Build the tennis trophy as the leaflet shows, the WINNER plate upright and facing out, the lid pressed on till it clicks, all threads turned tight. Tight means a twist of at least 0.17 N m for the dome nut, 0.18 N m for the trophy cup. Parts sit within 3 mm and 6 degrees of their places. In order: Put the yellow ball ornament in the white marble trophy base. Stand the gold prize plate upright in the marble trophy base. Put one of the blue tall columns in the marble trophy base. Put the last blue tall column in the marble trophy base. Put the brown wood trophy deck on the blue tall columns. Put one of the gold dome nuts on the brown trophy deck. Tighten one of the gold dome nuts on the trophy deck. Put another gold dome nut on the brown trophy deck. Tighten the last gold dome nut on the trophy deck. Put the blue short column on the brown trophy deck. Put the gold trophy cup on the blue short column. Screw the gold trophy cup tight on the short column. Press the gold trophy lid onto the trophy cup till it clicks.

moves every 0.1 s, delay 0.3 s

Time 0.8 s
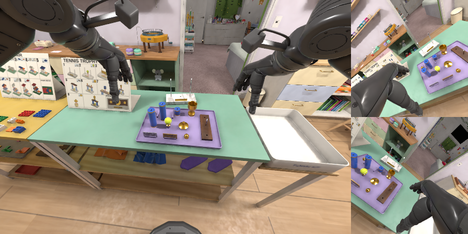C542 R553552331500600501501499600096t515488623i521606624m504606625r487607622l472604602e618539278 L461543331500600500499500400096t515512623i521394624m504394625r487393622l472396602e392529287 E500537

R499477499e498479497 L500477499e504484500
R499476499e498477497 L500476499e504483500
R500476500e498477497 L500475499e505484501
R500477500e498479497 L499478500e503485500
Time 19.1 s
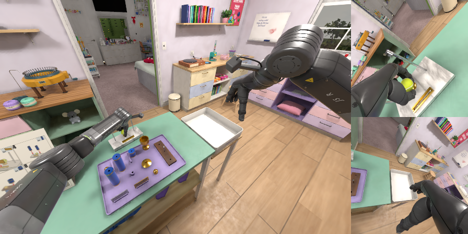C537 R553559342500600500501500600096t515488623i521606624m504606625r487607622l472604602e616546286 L416643392488598486551494414019t515471623i524437625m507437625r490459564l479461559e411584301 E500537

hold
hold
hold
L499499498
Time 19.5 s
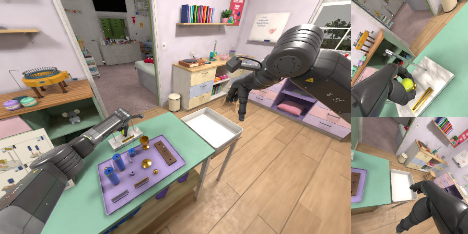C537 R553559342500600500501500600096t515488623i521606624m504606625r487607622l472604602e616546286 L416643392488598486551494414019t515471624i524437625m507437625r490459564l479461559e411584301 E500537

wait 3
Lt500501501i500498501m500498501r500500501
Lt500507501i500492501m500492501
Lt500514501i501485501m500485501r500501501l500500501
Lt500515500i500485500m500485500
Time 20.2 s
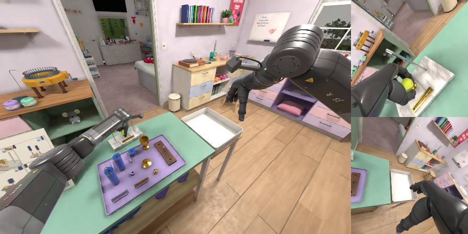C537 R553559342500600500501500600096t515488623i521606624m504606625r487607622l472604602e616546286 L416643391488598486551494414019t515471624i524437625m507437625r490459565l479461559e410584301 E500537

Li500486500r500500501
Li499489499
Li499492499
hold
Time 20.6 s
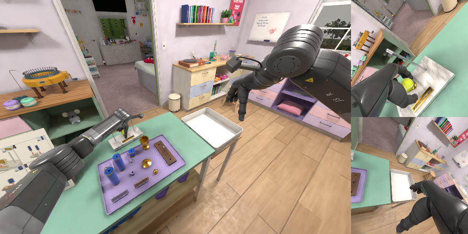C537 R553558342500600500501500600096t515488623i521606624m504606625r487607622l472604602e616546286 L416643391488598486551494414048t515484624i524422626m507421626r490460566l479461559e410584301 E500537

Lt500503500i501500500
Li501504501
hold
Li500504501
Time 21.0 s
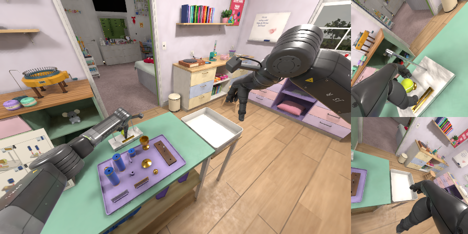C537 R553559342500600500501500600096t515488623i521606624m504606625r487607622l472604602e616546286 L416643391488598486551494414053t515485624i524415625m507420625r490460566l479461560e410584301 E500537

Lt500503501i500504500
Li500504500
Li500504499
L500499498i500501500
L500498499t500504500i500499500
L500497499
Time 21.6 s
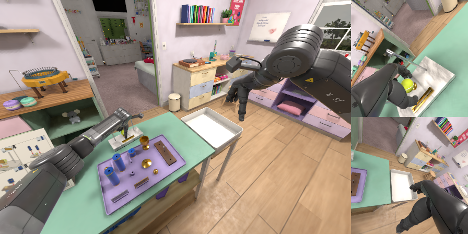C537 R553559342500600500501500600096t515488623i521606624m504606625r487607622l472604602e616546286 L416642392488598486551494414051t515486625i524420626m507420625r490460566l479461560e410584301 E500537

L500490499t500505500
L500480498
L500465498t500501500
L500452497501500499500t500498500e487480501
L506451488502499498500
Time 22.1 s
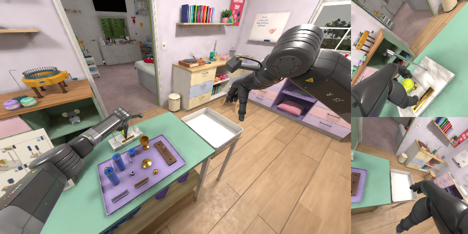C537 R553559342500600500501500600096t515488623i521606624m504606625r487607622l472604602e616546285 L416641391488598486551494414054t515489625i524420626m507420625r490460566l479461560e410583301 E500537

L516464471502499498500
L525483456502499498500
L529499448502499498500
L530508445502498498500e480513480
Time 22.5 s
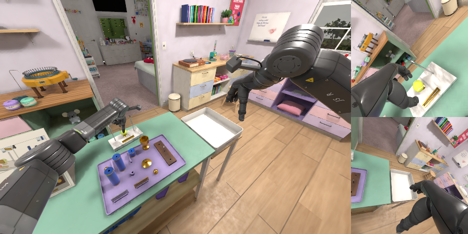C537 R553558342500600500501500600096t515488623i521606624m504606625r487607622l472604602e616546285 L417624389490599488551495414053t515488625i524420626m507420625r490460566l479461560e402577299 E500537

L531511445502498498500e484512482
L532511445502498497500
L532511445
L531511445501499497500
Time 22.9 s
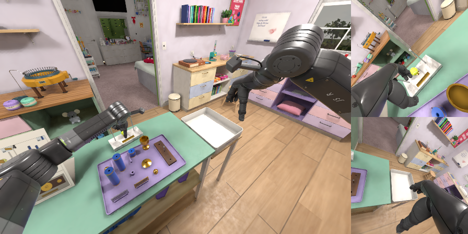C537 R553558342500600500501500600096t515488623i521606624m504606625r487607622l472604602e616546286 L428623370492599492553497415053t515488625i524420626m507420625r490460566l479461560e393582291 E500537

L531511445502498498500
L531511444502498498500e502516492
L532511445502498498500e506517495
L532511446502499497500e510519496
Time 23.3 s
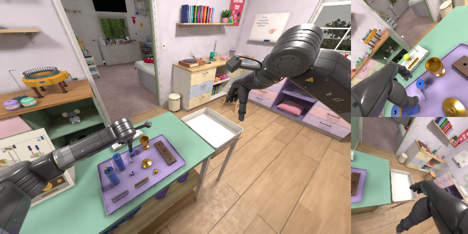C537 R553558342500600500501500600096t515488623i521606624m504606625r487607622l472604602e616546286 L441627349495600495554498416053t515488625i524420626m507420625r490460566l479461560e391588285 E500537

L531512447502499497500e513520497
L526514455501499498500e512513501
L518516469501499499500e510510501
L509514483
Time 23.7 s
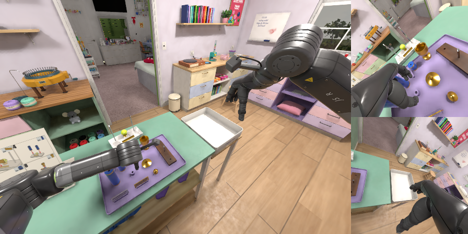C537 R553558342500600500501500600096t515488623i521606624m504606625r487607622l472604602e616546286 L453632328498600499556500417053t515488625i524420626m507420625r490460566l479461560e394595283 E500537

hold
hold
hold
hold
